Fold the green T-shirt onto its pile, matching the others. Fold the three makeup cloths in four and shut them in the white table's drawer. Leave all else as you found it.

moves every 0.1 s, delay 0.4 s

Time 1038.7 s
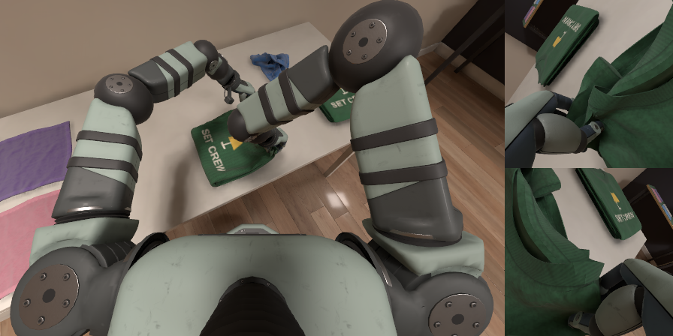C566 R517634329493600495579509560004t510523604i518538604m503540606r489541603e535533301 L494633375492600496411491454000t522454601i517437605m503458607r490456602e441563311 E500566

hold
hold
hold
hold
hold
hold
hold
hold
hold
hold
Lt496480487
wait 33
R500496499 L500496498
R500490499e500492500 L500489498e504493500
R501483498e500484501 L500482499e505485501
R501477498e500478501 L501477498e505479501
R501473498e501476499 L501473497e504477500
R500474499e501477499 L500473498e503478500
R500476499e501479500 L499476499e504479500
R500478499e500480501 L500479499e504481500
R501478499e500480501 L501478499e504480500
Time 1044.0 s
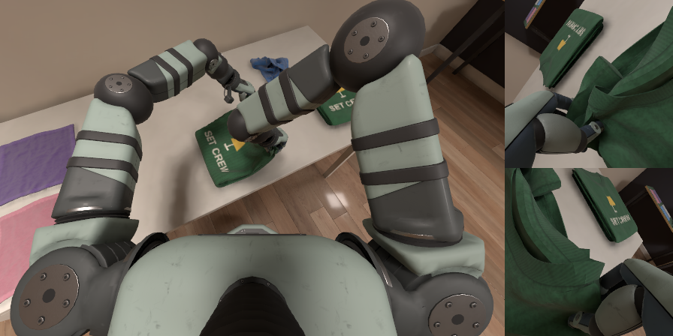C566 R517633329493600495579509560004t510523604i518538604m503540606r489541603e535531300 L494633375492600496411491455000t522454601i517437605m503458607r490456602e441562311 E500566

R501479499e500481501 L500479498e504480500
R501480499e500481501 L500479498e504481500
R501479499e500481501 L500479498e504481500
R500481499e499482502 L500481498e504482501
R500488498e498488503 L500488498e505488501
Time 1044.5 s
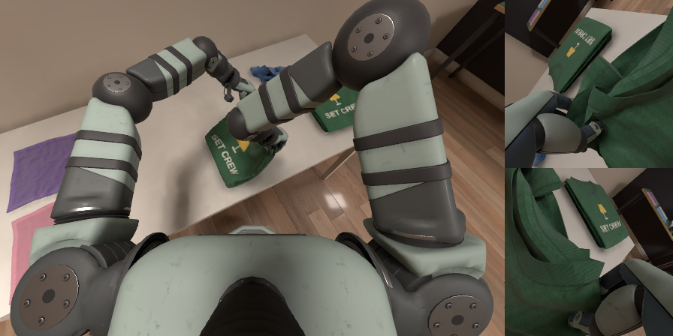C566 R517632329493600495579509560004t510523604i518538604m503540606r489541603e536531300 L494631375492600496411492454000t522454601i517437605m503458607r490456602e441561311 E500566

hold
L501499498
hold
R501498499
L500498498
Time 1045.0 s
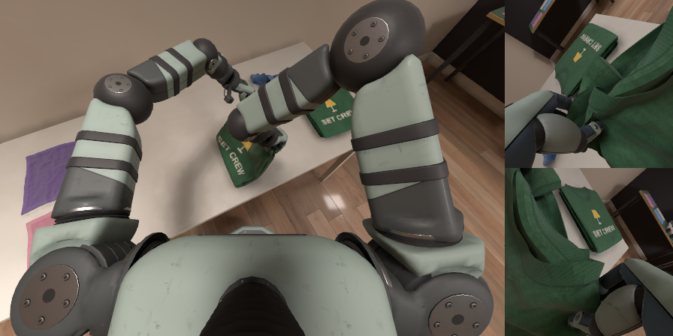C566 R517634329493600495579509560004t510523604i518538604m503540606r489541603e535534301 L494634375492600496411491454000t522454601i517437605m503458607r490456602e441564311 E500566

hold
hold
hold
hold
hold
hold
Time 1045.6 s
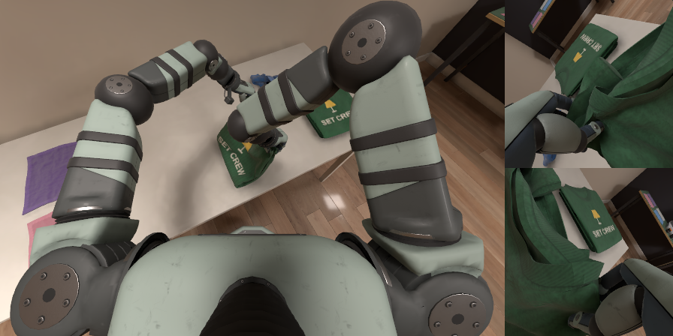C566 R517634329493600495579509560004t510523604i518538604m503540606r489541603e535533300 L494634375492600496411492454000t522454601i517437605m503458607r490456602e441564311 E500566

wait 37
R501494498500499500500 L499494497500499500500
R501489498500497501500 L497488497500497501500
R501483498500496501500 L495482495500496501500
R501478498499495501500 L494478493499495501500
R502476498499494501500 L492476493499494501500
R502478498499494501500 L492478492499494501500
R502479499499494501500 L491478491499494502500
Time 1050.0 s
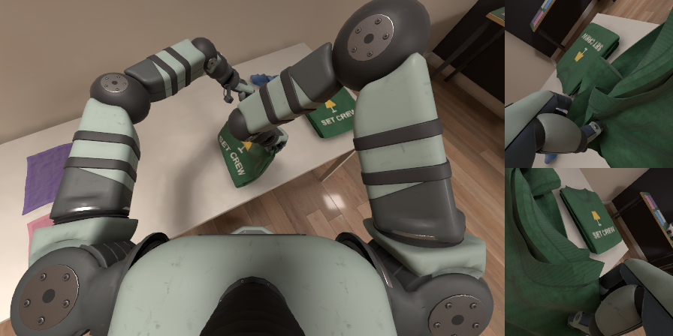C566 R517631328493600494578509562004t510523604i518538604m503540606r489541603e537530299 L493630374492600496413491452000t522454601i517437605m503458607r490456602e438561310 E500566

R502479499500494501500 L491478490500494502500
R502481499500493501500 L491481490500492501500
R502484499499491501500 L491484489499491501500
R503486500499490501500 L492485489499490501500
R504487501499490500500 L493487489499490501500
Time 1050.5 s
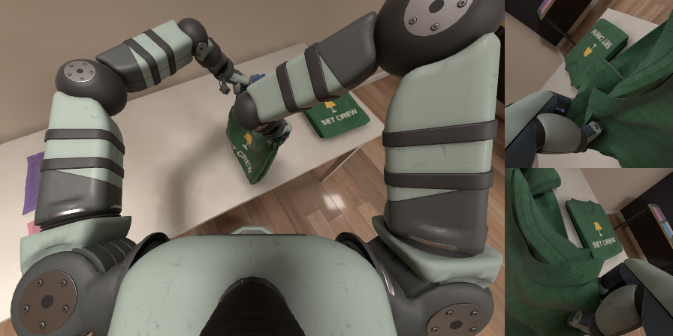C566 R518619328492599492570512570004t510523604i518539604m503540606r489541603e544521294 L488618371490599493419488443000t522454601i517437605m503458607r490456602e431553308 E500566

R505488501499490500500 L493488489499490501500
R506489501500490501500 L493488488499490501500
R506489502500490501500 L493489487499490501500e492498496
R507490501499490501500t506537483 L493490486499490501500
R507490501499490501500 L493491485499490501500
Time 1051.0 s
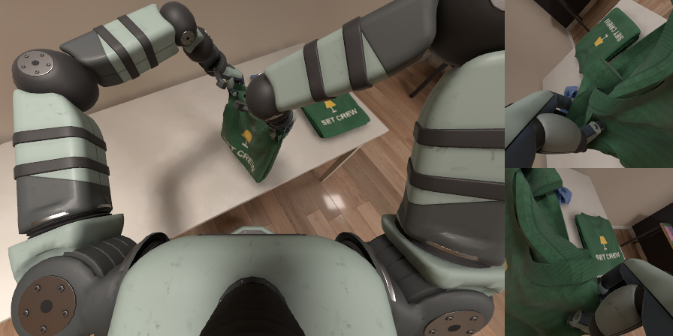C566 R519612329493599488557514581004t511523604i518539604m503540606r489541603e551516290 L484611366491599491430487430000t522454600i517437605m503458607r490456602e424548305 E500566

R506491502499490500500 L493491486500490501500
R505493502500490500500m502488493 L494493487499489501500
R503494501500489501500 L495494487499489500500
R503495501499489500500 L496494488499490500500
R503495502499490500500 L496495488499490501500e500488495
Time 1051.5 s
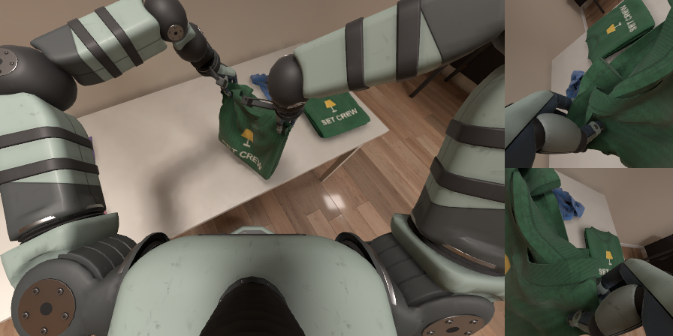C566 R522606330494599486540516590004t511523605i518539604m503540606r489541603e560513287 L479605359491599487445485418000t522453600i517437605m503459607r490456602e419545302 E500566

R503496503499490500500 L497495487499490501500e502484494
R503496503499490501500 L497495486499490501500e502485494
R503495504499490501500 L497496486499490501500e501488495
R502495504499490500500 L497496487499490500500e502489496
R502496504499490500500 L497496487498490500500e503487495
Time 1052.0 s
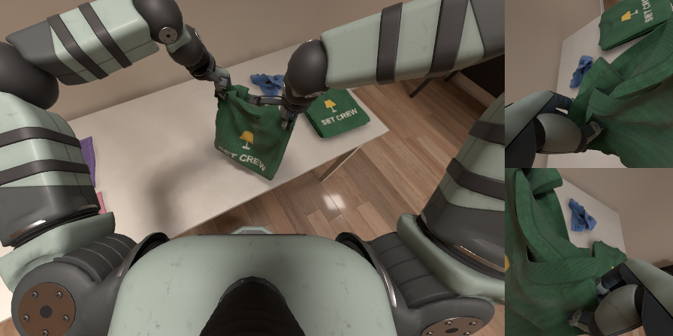C566 R524603332497599483521517596003t512524605i518539605m502540606r489540603e567513285 L477602353494599484462483409000t522453600i517437605m503459607r490456602e417540299 E500566

R502497505499490500500 L497497486498489501500e505486494
R502497505499490500500 L498497485499490501500e506485493
R502497505499490500500 L499497485499490501500e505485493
R501498503499492500500 L499497487499492500500e505488495
R501499502500495501500 L499498491499494500500e504492496
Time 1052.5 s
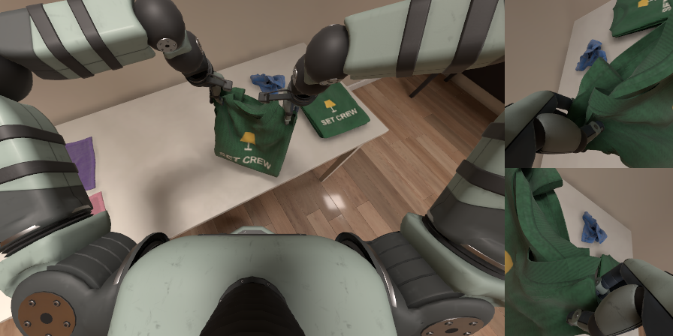C566 R525602335500598480500520598003t513524605i518539605m502540606r489540603e572514285 L475601345497598481483480404000t522453600i517437605m503459607r490456602e418533296 E500566

R500499501500497501500 L499499495
R500499499500499500500
hold
hold
hold
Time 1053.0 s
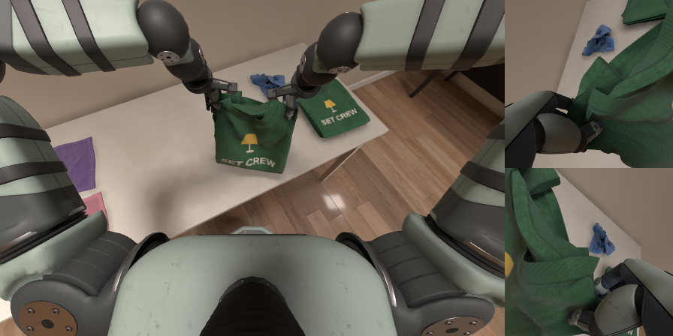C566 R526601338502598480488520597003t513524605i518539605m502540606r489540603e575515285 L474600340499598479495479402000t522453600i517437605m503459607r490456602e420527293 E500566

hold
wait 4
R500499498 B500499501
B501495502
B502490504
B503484506
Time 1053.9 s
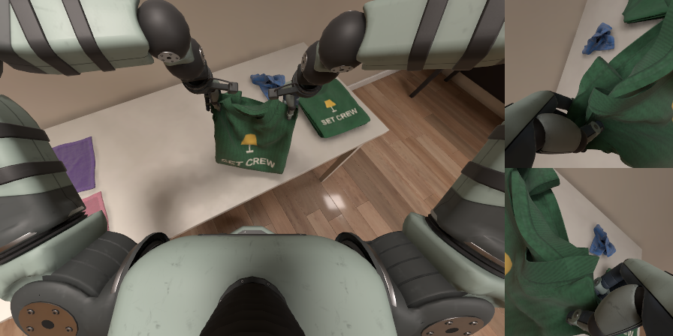C566 R526601337502598479488521597003t513524605i518539605m502540606r489540603e575515285 L474600340499598479495479402000t522453600i517437605m503459607r490456602e420527293 E500566

B503478508
B504473510
B506468512
B507464514
B507459516
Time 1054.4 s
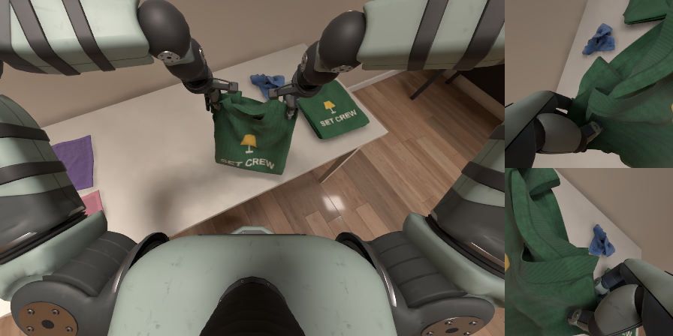C566 R526600337503598480488521597003t513524605i518539605m502540606r489540603e576515285 L475600340499598479495479402000t522453600i517437605m503459607r490456602e421527293 E500566

B508455517
B509451519
B509448520
B510445521
B511440522
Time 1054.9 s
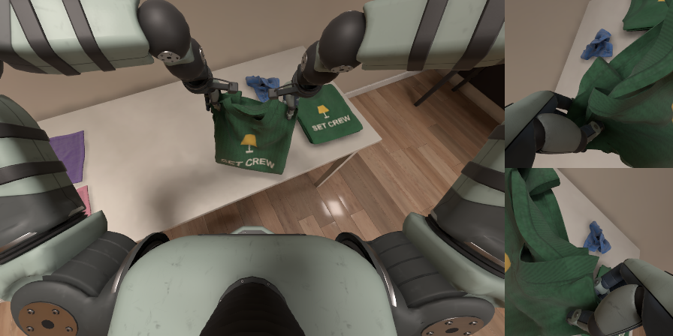C566 R526601337503598479488521597003t513524605i518539605m502540606r489540603e576515285 L474600340499598479495479402000t522453600i517437605m503459607r490456602e421527293 E500566

B511438523
B512437524
B512435525
B512433526
B512433526
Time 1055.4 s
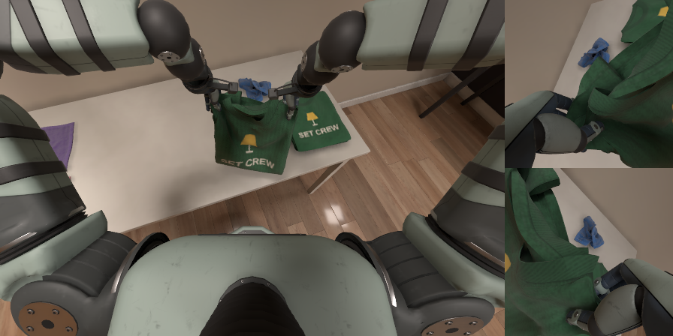C566 R526601337502598480488521597003t514524605i518540605m502540606r489540603e572515284 L474600340499598479495479402000t522453600i517437605m503459607r490456602e417527293 E500566

B513433526
B513432526
B513432526
B512433525
B512436524
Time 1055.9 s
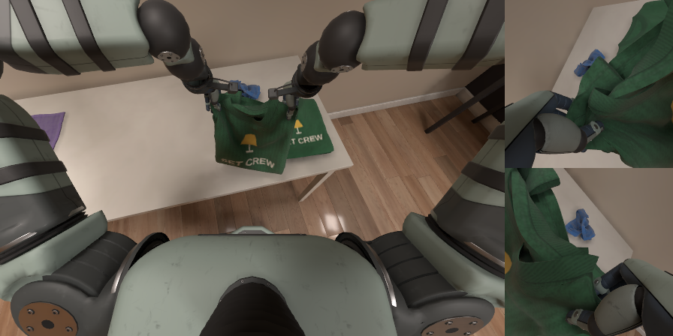C566 R526601337502598480488521597003t514524605i518540605m502540606r489540603e575515285 L474600340499598479495479402000t522453600i517437605m503459607r490456602e420527293 E500566

B512438524
B511439524
B510442522
B510446520
B509450519
